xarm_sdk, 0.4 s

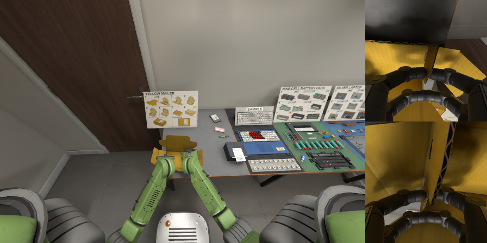R 500 -50 39, 66 -2 -75, -7 99 -9, 0, tips 18 -7 128, 18 8 133, -18 6 130, -18 -4 130. L 443 108 54, 53 13 -84, -6 99 11, 0, tips 18 8 130, 18 -7 131, -18 -5 129, -18 5 129. Base. Camera 107 0 811, 66 -1 -75, -1 -100 0
right.set_servo_cartesian([500.0, -49.6, 38.9, -173.2, 40.7, -171.5])
right.set_gripper_position(0)
right.move_thumb(18.4, -6.6, 127.9)
right.move_index(18.4, 7.8, 133.2)
right.move_middle(-18.4, 5.6, 129.5)
right.move_ring(-18.4, -4.3, 129.8)
left.set_servo_cartesian([443.4, 108.4, 54.1, 172.4, 32.0, 179.4])
left.set_gripper_position(0)
left.move_thumb(18.0, 8.2, 130.1)
left.move_index(18.4, -6.5, 130.8)
left.move_middle(-18.4, -4.8, 128.9)
left.move_ring(-18.4, 5.3, 129.2)
base.move(0.0, 0.0, 0.0)

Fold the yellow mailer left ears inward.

right.set_servo_cartesian([498.5, -49.7, 32.4, -172.9, 40.1, -171.2])
right.move_thumb(18.2, 10.6, 116.8)
right.move_index(19.4, -23.2, 104.2)
right.move_middle(-18.4, -21.9, 106.2)
right.move_ring(-18.4, 23.0, 105.5)
left.set_servo_cartesian([464.2, 106.4, 28.2, 172.8, 29.3, 180.5])
left.move_thumb(18.3, -11.3, 115.4)
left.move_index(18.4, 21.7, 105.2)
left.move_middle(-18.4, 21.5, 105.6)
left.move_ring(-18.4, -21.5, 106.2)
base.move(-0.1, 0.0, 0.0)
